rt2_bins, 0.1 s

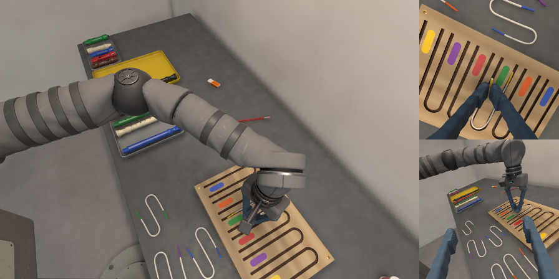R 347 -235 205, 38 88 -27, 89 -43 -14, 124. L 555 -51 59, -12 -4 -99, -27 96 0, 2. Camera 399 -133 667, 24 49 -83, 88 -47 -2

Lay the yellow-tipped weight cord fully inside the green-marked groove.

0 128 128 128 128 128 128 0 123 128 123 128 122 116 255
